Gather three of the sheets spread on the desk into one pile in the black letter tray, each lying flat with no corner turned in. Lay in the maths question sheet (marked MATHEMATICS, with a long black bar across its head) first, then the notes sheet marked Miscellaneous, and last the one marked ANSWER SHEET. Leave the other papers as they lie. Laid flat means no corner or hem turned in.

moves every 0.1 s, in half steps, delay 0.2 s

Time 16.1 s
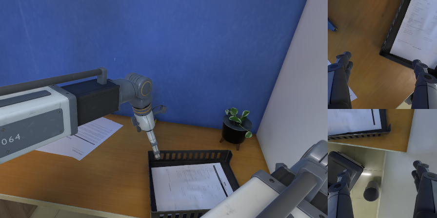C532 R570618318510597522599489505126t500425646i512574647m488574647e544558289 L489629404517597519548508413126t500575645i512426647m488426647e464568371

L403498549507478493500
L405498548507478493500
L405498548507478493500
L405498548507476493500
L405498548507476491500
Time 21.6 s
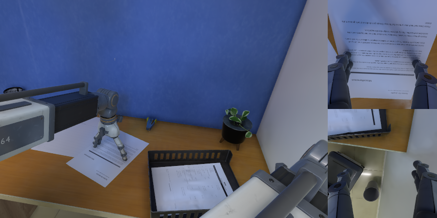C532 R570618318510597522599489505126t500425646i512574647m488574647e544558289 L454658416499600500587501450126t500575645i512426647m488426647e446591393

L500502498t500491501i500509500m500508500
L502502498t500487501i500512500m500512500
L503502495
Lt500489500i500512500m500511500
L502502498t500491500i500512500m500512500
L504502497t500491500i500512500m500512500
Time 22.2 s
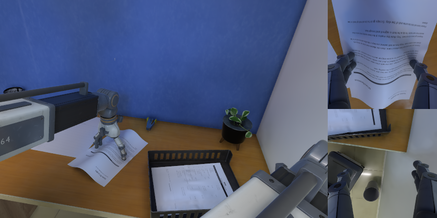C532 R570618318510597522599489505126t500425646i512574647m488574647e544558289 L455658416500600500587500450114t500567645i512435647m488436647e446591393

Lt500492500i500513500m500512500
L504502497t500492500i500513500m500513500
L503502495t500492500i500513500m500513500
L503502495t500492500i500513500m500513500
L504500497t500491501i500506501m500506501
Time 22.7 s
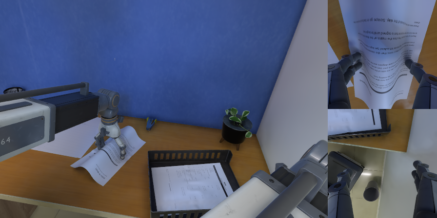C532 R569618318510597522599489505126t500425646i512574647m488574647e544558289 L456658416499600500587501450089t500557645i512450646m488451646e447590392

L504498497t500491501i500506501m500505501
L504496497t500491500i500505500m500504500
L502494498t500491500
L502492498t500498500i500504500m500504500
L501492496t500487499i500513499m500513499
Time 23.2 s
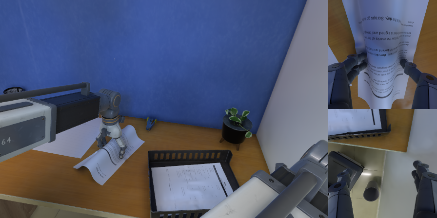C532 R570618318510597522599489505126t500425646i512574647m488574647e544558289 L457658415499600500587501450068t500545646i512460646m488460647e448590392

L502494498t500479496i500520497m500520497
Lt500479496m500519497
Lt500487497i500513498m500513498
Lt500496500i500507500m500507500
Lt500501501i500503501
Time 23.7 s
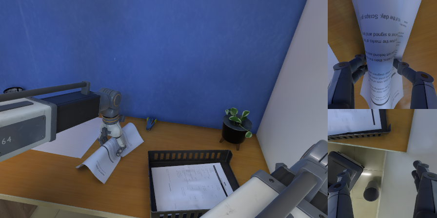C532 R570618318510597522599489505126t500425646i512574647m488574647e544558289 L457657415500600500587501450028t500524642i512479644m488479644e448589392

Lt500502502m500501501
L500494498t500499501i500503501m500503501
L500474498t500490498i500508498m500508498
L500452498t500481493i500515495m500515495
L502436498i500514495m500515495
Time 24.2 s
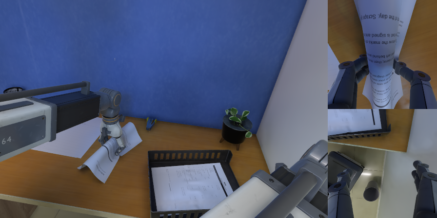C532 R570618318510597522599489505126t500425646i512574647m488574647e544558289 L457656415500600500587501450022t500523644i512484645m488484645e448588391

L507430495t500492497i500508498m500508498
L519420491t500501503i500501502m500501502
L528414487t500504504i500499503m500498503
L536414482t500505504i500498503m500497503
L536422482m500498502
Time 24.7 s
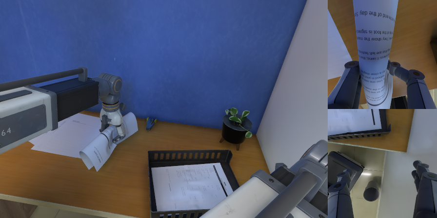C532 R570618318510597522599489505126t500425646i512574647m488574647e544558289 L460638413500600501587501450000t500510641i512495643m488495643e451571389

L528440485t500503502
L517460491t500502501
L507480495t500502501i500499501m500500501
hold
Lt500502501m500500501
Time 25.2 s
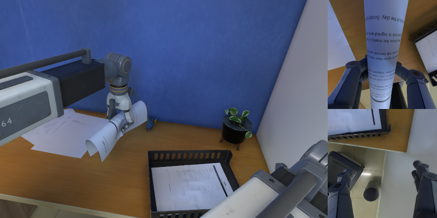C532 R570618318510597522599489505126t500425646i512574647m488574647e544558289 L467622410500600501587501450005t500515644i512493645m488492645e456560387

hold
hold
hold
hold
L521496490500506500500
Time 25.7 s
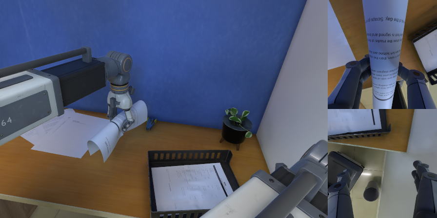C532 R570618318510597522599489505126t500425646i512574647m488574647e544558289 L467622410500600500587501450008t500517645i512492646m488492647e456560387

L543496479500512500500
L567496466500518500500
L583498460502524498500
L590498459502530498500
L588498457502534498500
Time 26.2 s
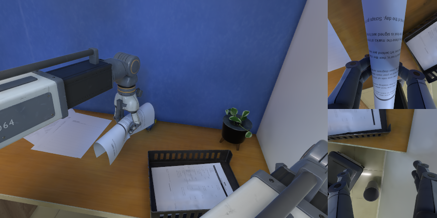C532 R570618318510597522599489505126t500425646i512574647m488574647e544558289 L478622405500600501581501441008t500517645i512492646m488492647e467560382

L584496460502536498500
L581496460502536498500
L581498462502536498500
L581498462502536498500
L581498460502536498500
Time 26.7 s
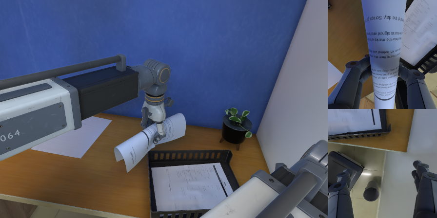C532 R570618318510597522599489505126t500425646i512574647m488574647e544558289 L502622394501600502558501419008t500517645i512492646m488492647e486560373

L579498461504536497500
L579498463504536497500
L579500463502534498500
L579508463502534498500
L571522466502532498500
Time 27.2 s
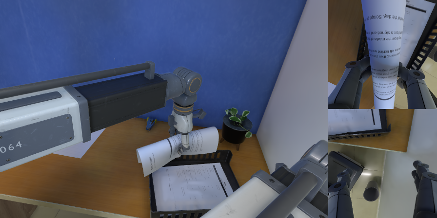C532 R570618318510597522599489505126t500425646i512574647m488574647e544558289 L524622384504600504528503404008t500517645i512492646m488492647e504561364

L547546476502522498500
L522568488500512498500
L507578495
L502576498
L498562498
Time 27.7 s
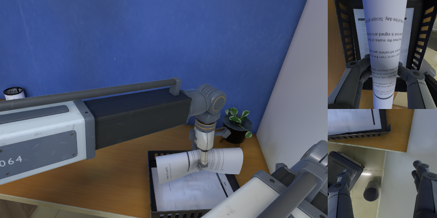C532 R570618318510597522599489505126t500425646i512574647m488574647e544558289 L538634378505600504508503400008t500517645i512492646m488492647e514573361

L498548498
L498536498
L498528498
L498514500
L498502500
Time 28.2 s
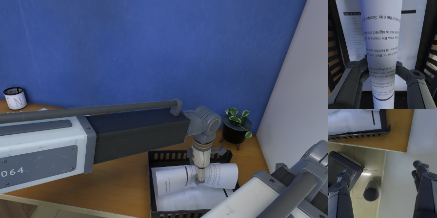C532 R570618318510597522599489505126t500425646i512574647m488574647e544558289 L538649377505600504508503400008t500517645i512492646m488492647e514584360

hold
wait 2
L500500498m500499500
Lt500511503i500487503m500486503
L498500500t500531503i500469505m500466504
L498500500t500540501i500453502m500450501
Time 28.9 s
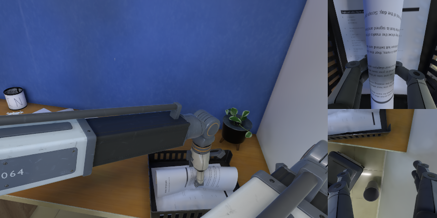C532 R570618318510597522599489505126t500425646i512574647m488574647e544558289 L538651377506600504508503400009t500517645i512491646m488492647e514585361

Lt500538498i500461500
L500496498t500524497i500471496m500471496
Li500483496
Lm500493498
hold
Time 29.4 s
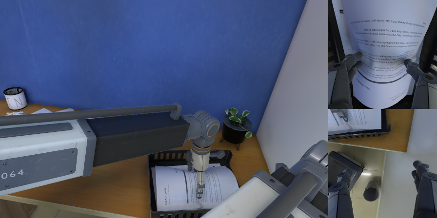C532 R570618318510597522599489505126t500425646i512574647m488574647e544558289 L538651377506600504508503400104t500563646i512443649m488441648e514585361

hold
hold
L498494500i500501500
L498474500t500508500i500492500m500491500
L498452498t500510500i500490500
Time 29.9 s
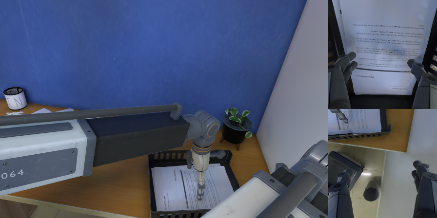C532 R570618318510597522599489505126t500425646i512574647m488574647e544558289 L538651377506600504508503400112t500565646i512436647m488436647e514585361

L496428501t500508500m500491500
L488414504502496500500t500504500
L464422516504490497500
L436442529503484495500
L416468540505478493500
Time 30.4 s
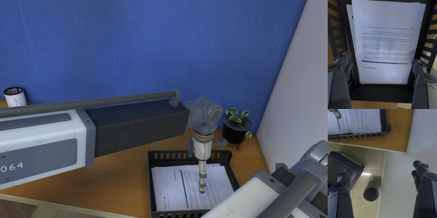C532 R570618318510597522599489505126t500425646i512574647m488574647e544558289 L536635378506600505510504401126t500575646i512426647m488426647e510570361

L408488546507474493500
L404498546507474493500
L404498546507474493500
L404498544507474493500
L404498544507472493500
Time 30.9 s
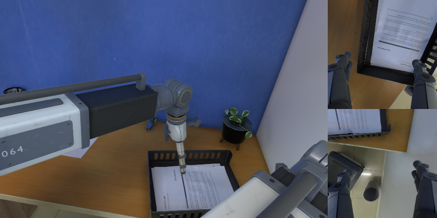C532 R570618318510597522599489505126t500425646i512574647m488574647e544558289 L513630390511599512531508405126t500575646i512426647m488426647e486567366

L404498546507472493500
L404496546507474493500
L404496546507474493500
L404498546507474493500
L406498544507474493500
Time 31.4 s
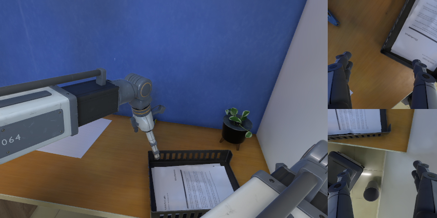C532 R570618318510597522599489505126t500425646i512574647m488574647e544558289 L487629403514597520554510417126t500575646i512426647m488426647e462568370

L406496544507474493500
L406498546507472495500
L404498546507472495500
L406498546507474493500
L406498544507474493500
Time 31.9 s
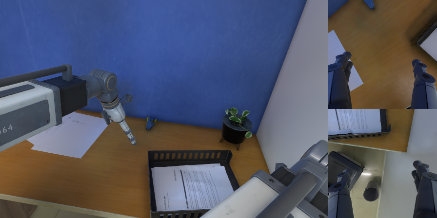C532 R570618318510597522599489505126t500425646i512574647m488574647e544558289 L462629416515594530574510433126t500575646i512426647m488426647e441569375

L406498544507474493500
L406496546509474492500
L406498546507474495500
L406498546507474495500
L410498543507474493500
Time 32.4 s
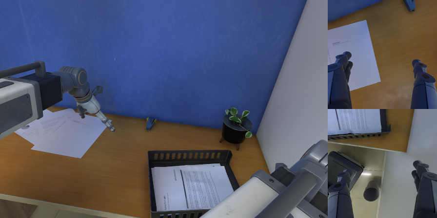C532 R569618318510597522599489505126t500425646i512574647m488574647e544558289 L436629429513591539588507454126t500575646i512426647m488426647e422570381

L419496540507476493500
L438496529506482497500
L459498519504488497500
L481498507
L494498501
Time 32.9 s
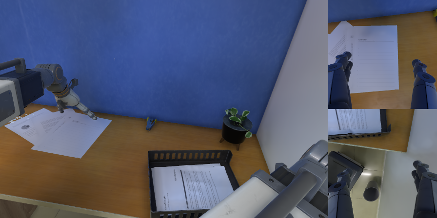C532 R569618318510597522599489505126t500425646i512574647m488574647e544558289 L415629439510588546596504473126t500575646i512426647m488426647e408572386

hold
hold
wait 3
L502496500
hold
hold
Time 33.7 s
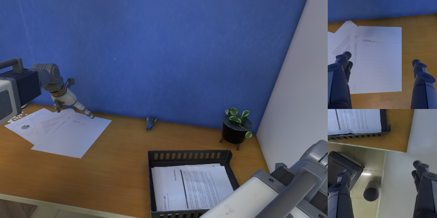C532 R569618318510597522599489505126t500425646i512574647m488574647e544558289 L414629440509588546597503474126t500575646i512426647m488426647e408572387

hold
L498518498498498502500
L498542498495498505500
L498562498493500507500
L498572498491500508500
L498576498491498508500
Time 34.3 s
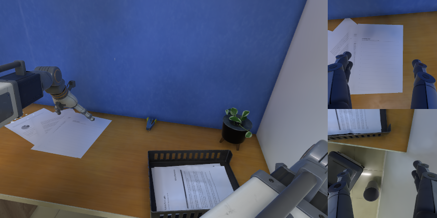C532 R569618318510597522599489505126t500425646i512574647m488574647e544558289 L414635440507589544597505475126t500575646i512426647m488426647e409578388

L498570498493498507500
L500554498
L500540498498500502500
L500526498498500500500
L502516498
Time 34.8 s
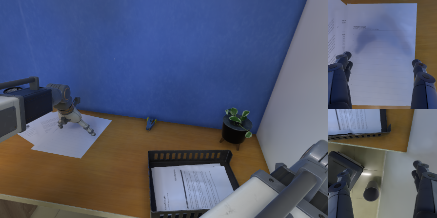C532 R569618318510597522599489505126t500425646i512574647m488574647e544558289 L414654440502592539596509475126t500575646i512426647m488426647e411591392

L514506489
L533500478
L548500470496500503500
L557500464494500503500
L560500462492500503500t500500499
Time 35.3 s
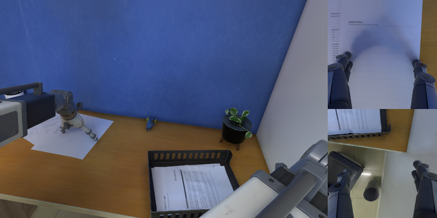C532 R569618318510597522599489505126t500425646i512574647m488574647e544558289 L418657437502593538597508475126t500575646i512426647m488426647e416592389

L562500461492500503500
L563500463492500503500t500500499
L563500463492500503500
L562498461492500503500
L562498461492500501500
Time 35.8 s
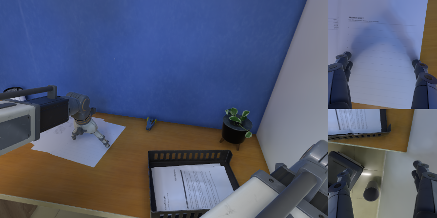C532 R569618318510597522599489505126t500425646i512574647m488574647e544558289 L434657427500595532597508475126t500575645i512426647m488426647e430591384

L561498463492500501500
L557498466492500503500
L546498472t500500501
L531500481496500501500
L514500489
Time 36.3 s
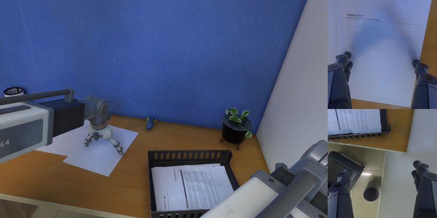C532 R570618318510597522599489505126t500425646i512574647m488574647e544558289 L450657418498597525596508475126t500575645i512426647m488426647e443590379

hold
hold
hold
L498494502492498501500
L499490506482500501500
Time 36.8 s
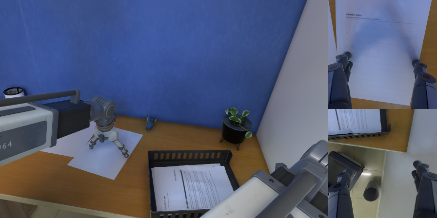C532 R569618318510597522599489505126t500425646i512574647m488574647e544558289 L453657416499597524596507475126t500575646i512426647m488426647e445590379

L495490517480502499500
L490494526480504499500
L489502532478506500500
L491510530479506497500
L493512519488504498500
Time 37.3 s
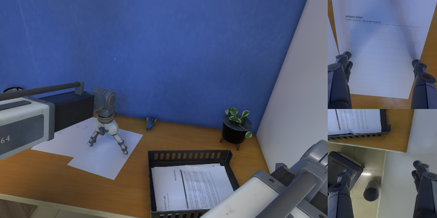C532 R569618318510597522599489505126t500425646i512574647m488574647e544558289 L452656421499600506596503472126t500575646i512426647m488426647e444589394

L497510505
L500506498
hold
hold
Lt500492500i500509500m500509500
L502502498t500488500i500512500m500513500
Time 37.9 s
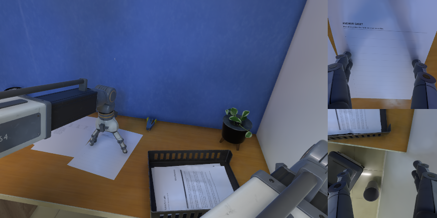C532 R569618318510597522599489505126t500425646i512574647m488574647e544558289 L451658423500600500595500470126t500575646i512426647m488425647e444591399

L504502497i500512500m500512500
L504502497t500489500i500512500m500512500
L504502497t500491500i500512500m500512500
L503502495t500492500i500513500m500512500
L503502495t500492500i500513500m500513500
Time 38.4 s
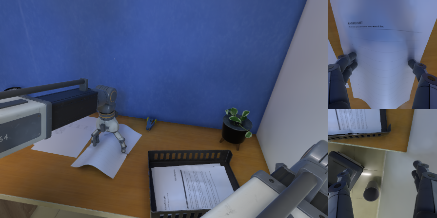C532 R569618318510597522599489505126t500425646i512574647m488574647e544558289 L452658423500600500595500470106t500563645i512440646m488440646e444591399

L504502497t500492500i500513500m500513500
L504502497t500492500i500513500m500513500
L504500497t500492500i500512500m500513500
L504498497t500491501i500506501m500506501
L504496497t500491501i500506501m500505501
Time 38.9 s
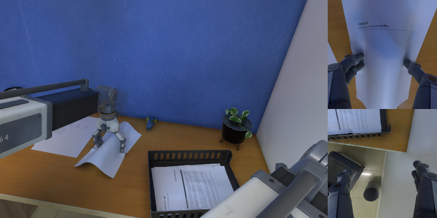C532 R569618318510597522599489505126t500425646i512574647m488574647e544558289 L453658423500600500595501470080t500553645i512457646m488456646e445591399

L504496497t500491500m500504500
L504494497t500491500
L504492497t500494499i500507499m500507499
L504492497t500484498i500516498m500516498
Lt500479496i500521496m500520497
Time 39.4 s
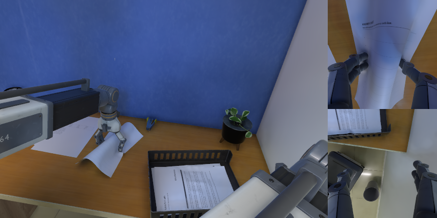C532 R570618318510597522599489505126t500425646i512574647m488574647e544558289 L454657422500600500595500470061t500541646i512463647m488462646e446590399

Lt500485497i500515497m500515498
Lt500493499i500510499m500510499
Lt500499501i500505501m500505501
Lt500501502i500502502m500502502
Lt500502501
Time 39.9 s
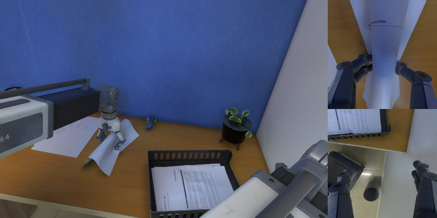C532 R570618318510597522599489505126t500425646i512574647m488574647e544558289 L454657422500600500595500470025t500524643i512482644m488482644e446590398

Lt500502501
L500492498t500499500i500502500m500503500
L500472498t500493499i500506499m500506499
L500452500t500487497i500510497m500510497
L502438498m500509497
L507430495t500494499i500506499m500506499
